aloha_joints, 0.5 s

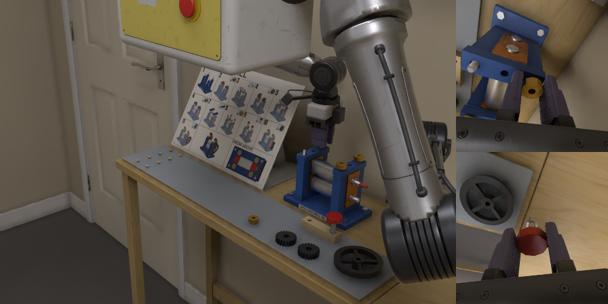R joints -14 33 -21 123 25 -95 4, 273 -261 138, 0 1 -100, 50 -87 0, 34. L joints 53 27 -89 96 55 -79 -6, 439 85 161, 0 1 -100, 98 20 0, 24. Torso joints 625. Base. Camera -568 -680 668, 61 68 -40, 75 -67 1
[0.930, 0.472, -1.552, 1.678, 0.966, -1.376, -0.110, 0.26, -0.241, 0.582, -0.360, 2.151, 0.434, -1.666, 0.064, 0.36, 0.625, 0.000, 0.000, 0.000]

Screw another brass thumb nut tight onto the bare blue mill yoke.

[0.863, 0.465, -1.460, 1.675, 0.919, -1.428, 0.284, 0.42, -0.240, 0.582, -0.360, 2.151, 0.434, -1.666, 0.064, 0.00, 0.625, 0.000, 0.000, 0.000]
